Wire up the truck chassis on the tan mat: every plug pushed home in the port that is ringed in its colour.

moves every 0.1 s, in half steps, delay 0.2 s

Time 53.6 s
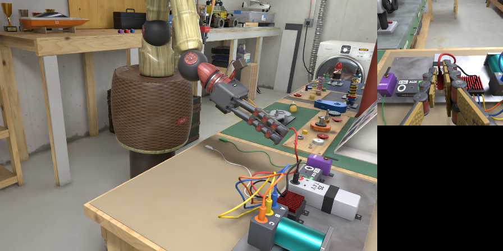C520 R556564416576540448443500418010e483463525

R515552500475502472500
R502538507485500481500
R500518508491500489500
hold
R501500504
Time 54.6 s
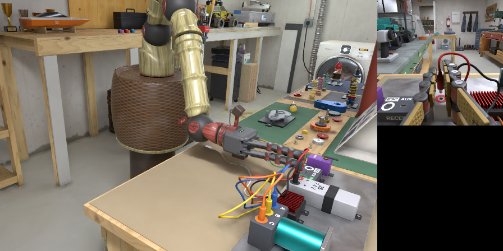C520 R565579413581501441441497419010e489494516

R499508502
R499508504
R499508504
R499512504501500502500
R498518506
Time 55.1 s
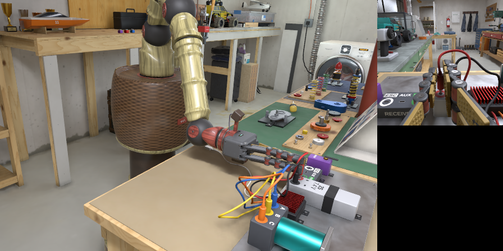C520 R565582413581501441441498419010e489497515

R498524506505500506500
R498530508
R498534508507500506500
R497540510
R497538510507502506500
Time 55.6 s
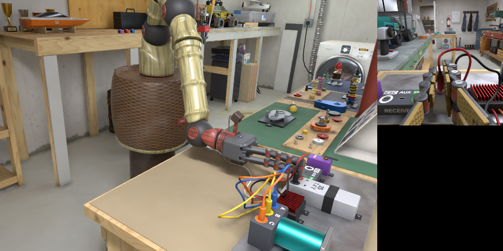C520 R565583413581501441441498419010e489499514

hold
R498526508507500506500
R498518506505500504500
R499510504503500503500
R499502504502500501500
